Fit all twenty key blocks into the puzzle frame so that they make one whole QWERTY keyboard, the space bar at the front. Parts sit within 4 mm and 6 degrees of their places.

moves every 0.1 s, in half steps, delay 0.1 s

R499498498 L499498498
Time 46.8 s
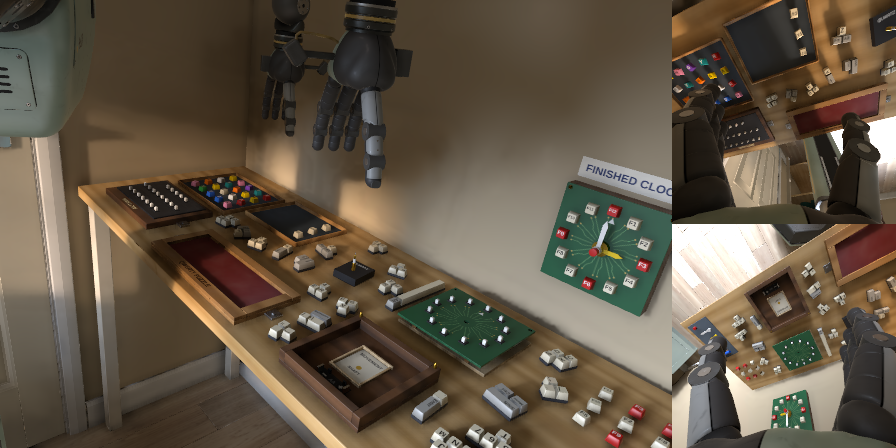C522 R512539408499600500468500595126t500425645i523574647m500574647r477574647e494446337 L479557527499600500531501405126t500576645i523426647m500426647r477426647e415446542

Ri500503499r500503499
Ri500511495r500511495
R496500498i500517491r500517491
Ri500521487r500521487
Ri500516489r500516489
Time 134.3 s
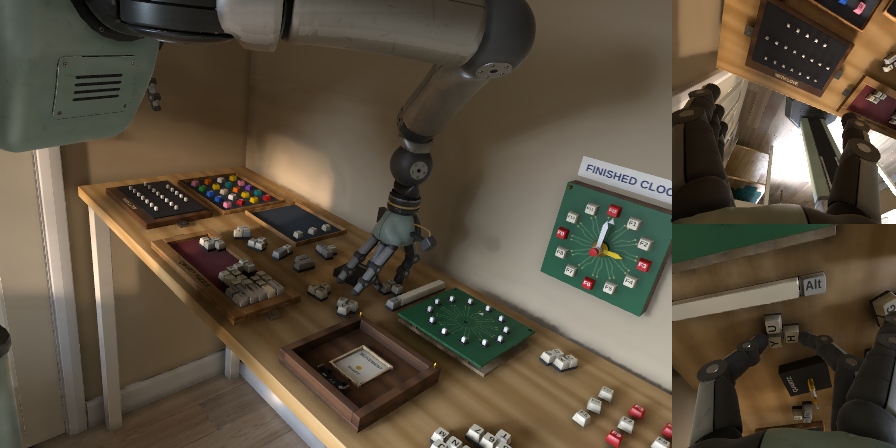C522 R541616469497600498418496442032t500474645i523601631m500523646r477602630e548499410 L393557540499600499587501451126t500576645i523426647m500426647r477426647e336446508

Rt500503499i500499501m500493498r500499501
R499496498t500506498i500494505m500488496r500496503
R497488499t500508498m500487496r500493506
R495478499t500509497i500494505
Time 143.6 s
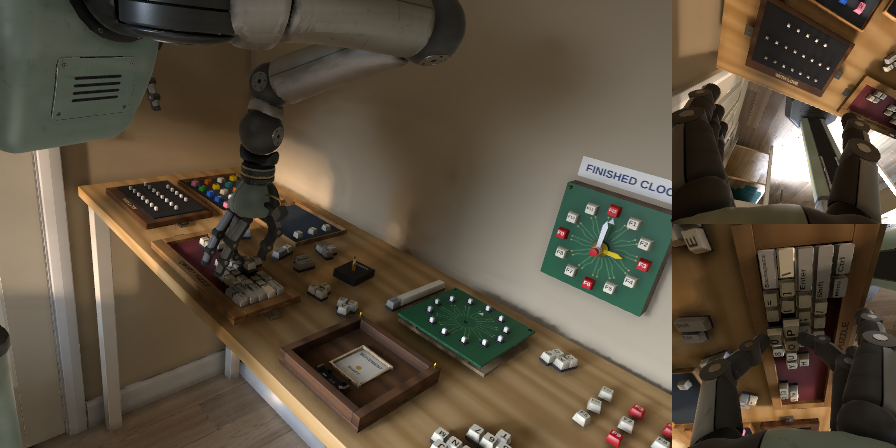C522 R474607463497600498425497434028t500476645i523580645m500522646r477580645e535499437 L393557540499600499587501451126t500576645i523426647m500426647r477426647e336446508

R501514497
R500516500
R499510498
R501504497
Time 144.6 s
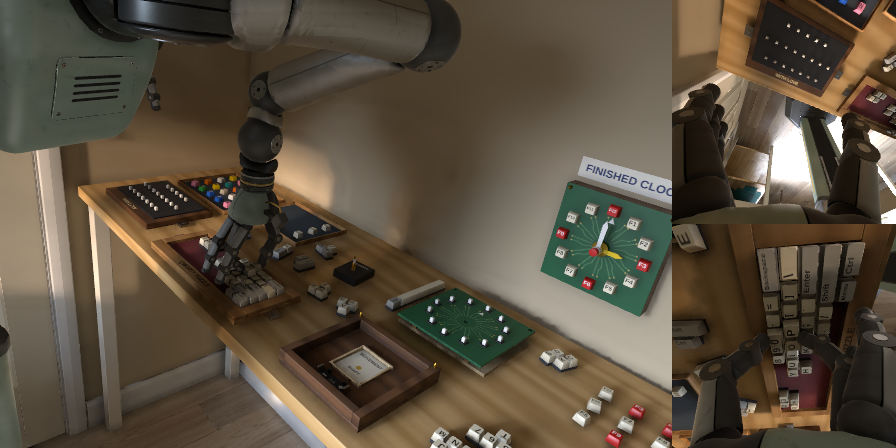C522 R474611463498600498426497433028t500476645i523580645m500522646r477580645e534502438 L393557540499600499587501451126t500576645i523426647m500426647r477426647e336446508

Rt500499500m500501500
Rt500499500
Rt500499500
Rt500498500m500501500
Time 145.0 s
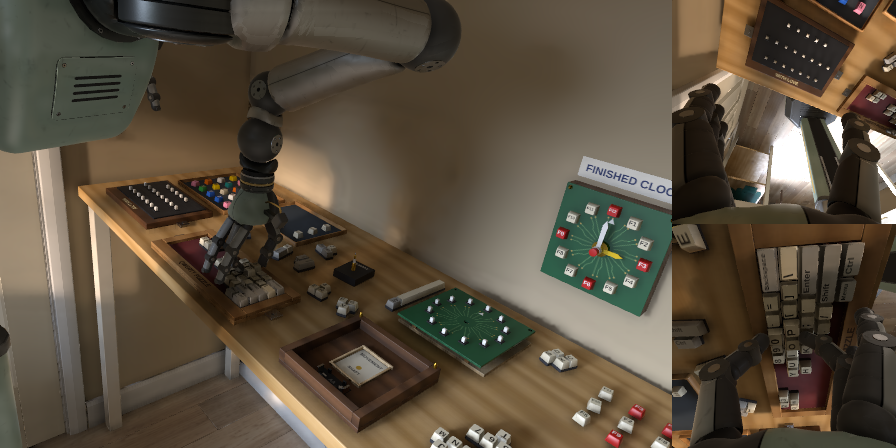C522 R474611463498600498426497433031t500474645i523580645m500524647r477580645e534502438 L393557540499600499587501451126t500576645i523426647m500426647r477426647e336446508

R499494498t500495500m500504500
R499488498
R501484497i500511494r500511494
R501484497t500499500i500516490m500502500r500516490
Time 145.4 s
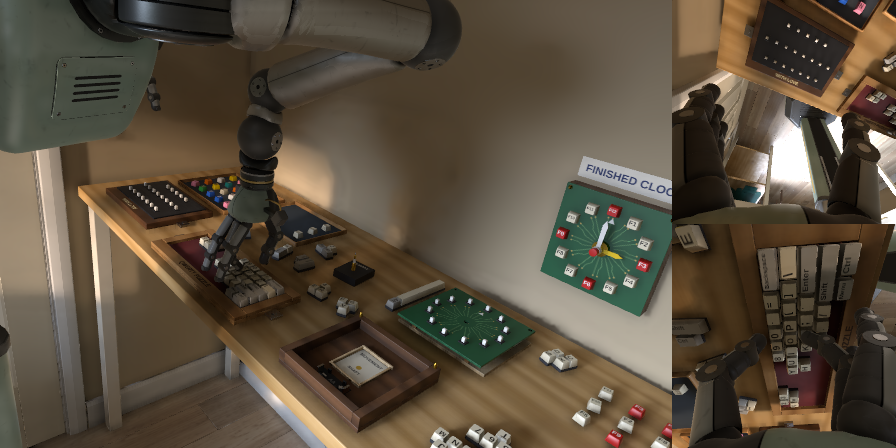C522 R474609463498600497426497433039t500471645i523580645m500527647r477580644e534501438 L393557540499600499587501451126t500576645i523426647m500426647r477426647e336446508

Ri500515490r500516489
Ri500507494r500512491
Ri500505496r500508493
Rr500505496
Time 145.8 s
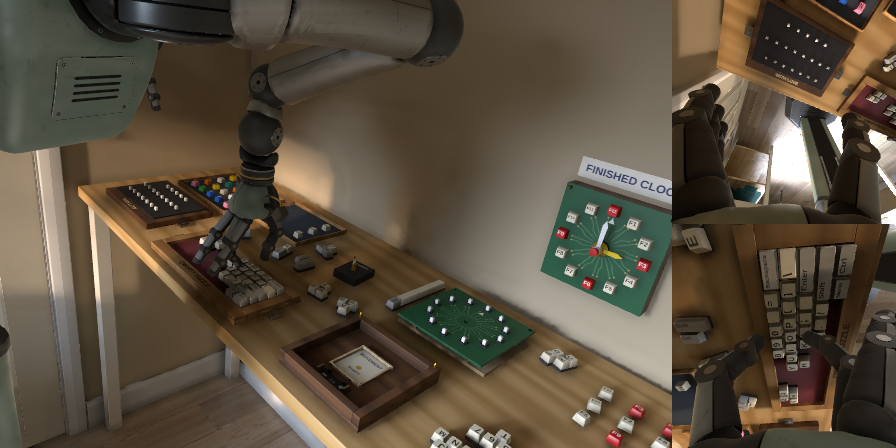C522 R474608463498600498426497433040t500470645i523594637m500528647r477599633e534500437 L393557540499600499587501451126t500576645i523426647m500426647r477426647e336446508

R501498497t500499500i500505496m500501500
R511492495t500495500m500505500
R526484493500498500500t500494500m500506500
R548478490500496500500i500504497
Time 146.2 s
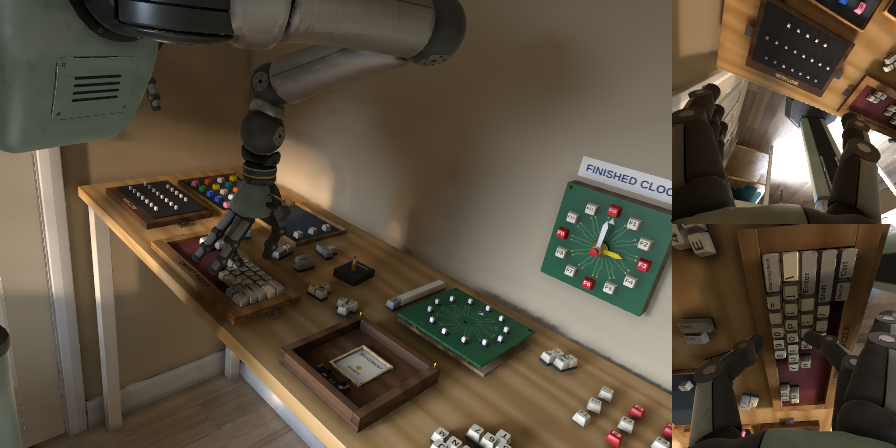C522 R476607463498600498426497433045t500468645i523596635m500531647r477602630e535499436 L392557540499600499587500451126t500576645i523426647m500426647r477426647e336446508

R566478486501494502500i500504497m500502500e537474445
R587490482501494502500t500499500i500504497r500500499e541478428
R598506480500492500500i500504496
R592520482500492500500i500503497r500501499
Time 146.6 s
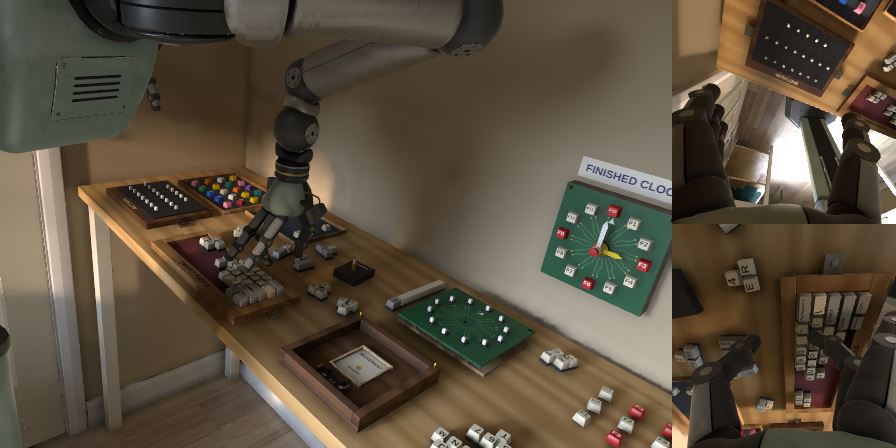C522 R492604461498600498429497430051t500465645i523600632m500534647r477601631e542494424 L393557540499600499587500451126t500576645i523426647m500426647r477426647e336446508

R576528487500494500500
R555526490500496500500r500503498
R533520492r500503497
R513510494500498500500r500502498
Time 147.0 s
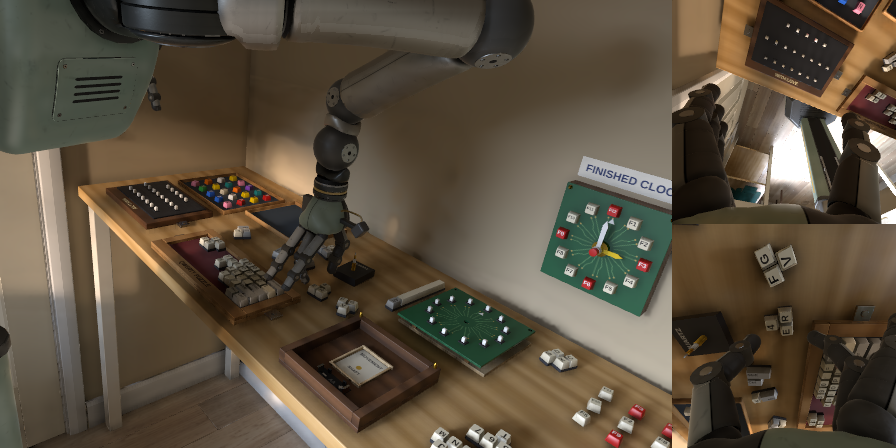C522 R507610458497600498432496427051t500465645i523602629m500534647r477601631e548496412 L393557540499600499587501451126t500576645i523426647m500426647r477426647e336446508

hold
hold
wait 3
R498498501
hold
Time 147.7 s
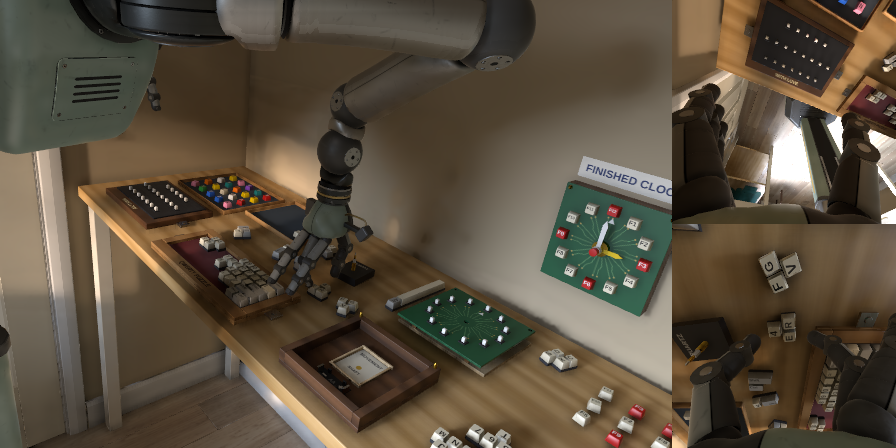C522 R508611458497600498433496426051t500465645i523603629m500534647r477602629e548497411 L393557540499600499587501451126t500576645i523426647m500426647r477426647e336446508

hold
hold
R501508497t500504500m500496500
R501518497500502500500t500507500m500493500
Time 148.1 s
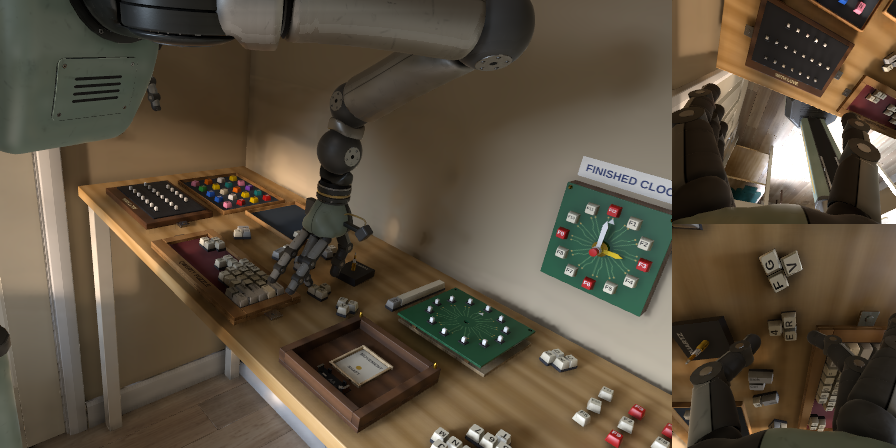C522 R508611459497600498433496426051t500465645i523603629m500534647r477602629e548497411 L393557540499600499587501451126t500576645i523426647m500426647r477426647e336446508

R501524497t500510500m500490500
R501522497t500511500m500489500
R499512498t500504499i500499501m500494499r500499501
R499504498499502498500t500501500i500501500m500499500r500501500
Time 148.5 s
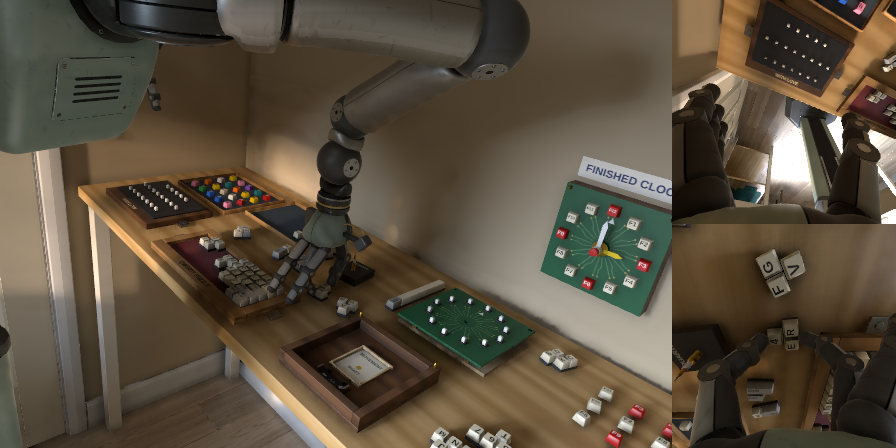C522 R509616458497600497432496427031t500474645i523603629m500523647r477603629e548500412 L393557540499600499587501451126t500576645i523426647m500426647r477426647e336446508

Rt500503499i500500501m500496499r500499500
R499500498500500500500t500507499i500497503m500491498r500498502
Rt500510497i500494505m500486496r500494505
R501498497i500494505r500493505
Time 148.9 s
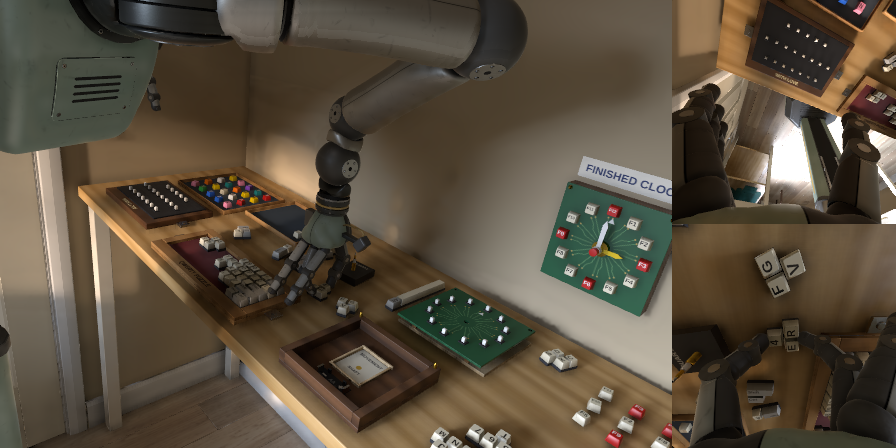C522 R508616458498600497432496427029t500475645i523601630m500522646r477600632e547500413 L393557540499600499587501451126t500576645i523426647m500426647r477426647e336446508

R501490497i500494505r500493506e499490503
R497480499i500494505r500493505
R490468503i500494505m500486496r500493504
R481460507i500494504r500493504
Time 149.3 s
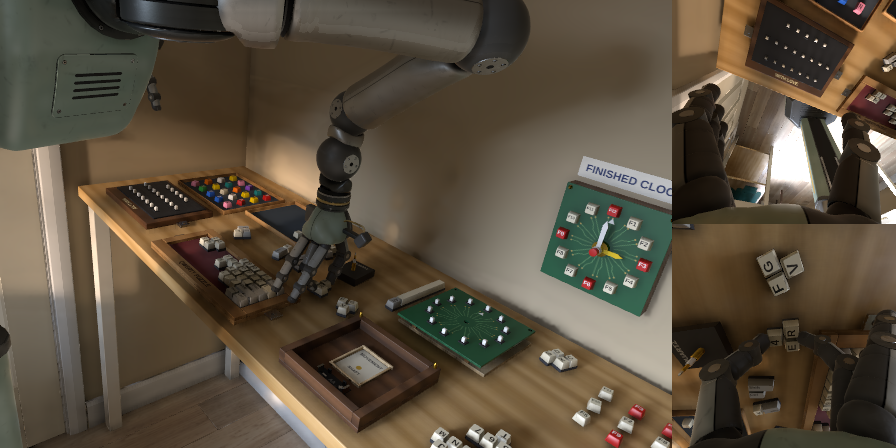C522 R508613458498600497432496427028t500476645i523594636m500522646r477591638e547498413 L393557540499600500587501451126t500576645i523426647m500426647r477426647e336446508

R462460518502502499500r500493504
R440468529500504500500i500497502r500493504
R422482538500504500500i500496502r500493503e467496576
R405492548500504500500e454502594
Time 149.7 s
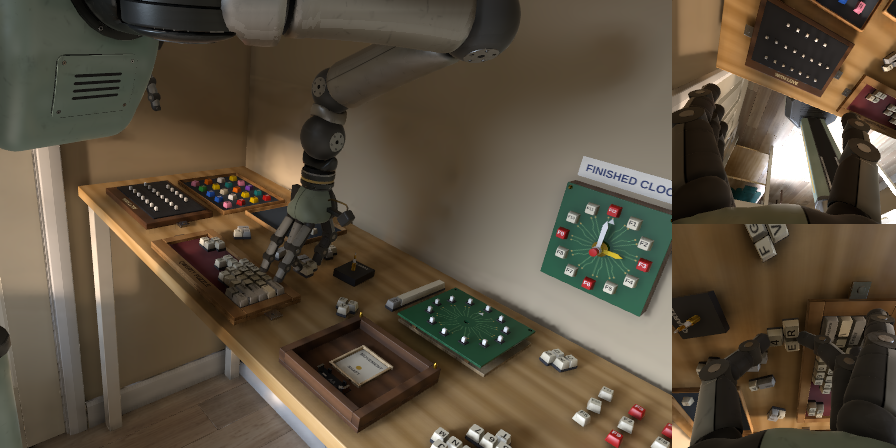C522 R498606463498600497430496429028t500476645i523589640m500522647r477583643e546495418 L393557540499600500587501451126t500576645i523426647m500426647r477426647e336446508

R399498550500506500500i500497502r500496502e445508594
R399498550500506500500i500496502r500498501
R401498548500506500500
R401500548501506502500
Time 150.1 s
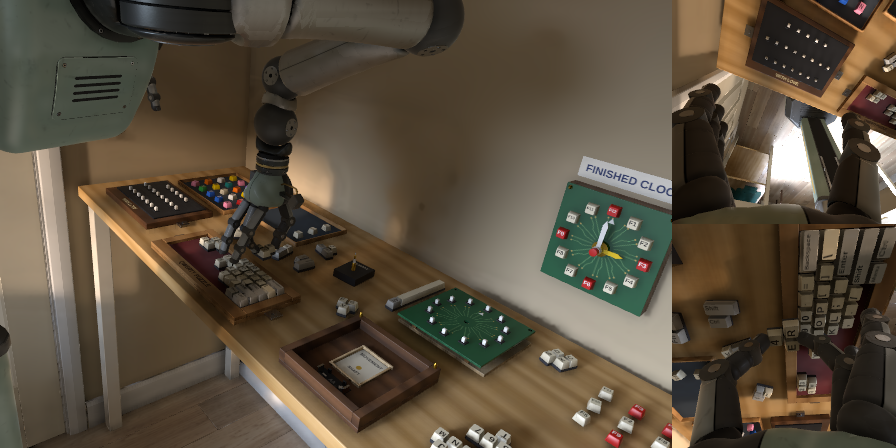C522 R476605474498600497427496431028t500476645i523584643m500522647r477578645e534496438 L393557540499600499587501451126t500576645i523426647m500426647r477426647e336446508

R413504541503504501500i500498501
R426508536502504499500i500497501
R446508526
R467506515
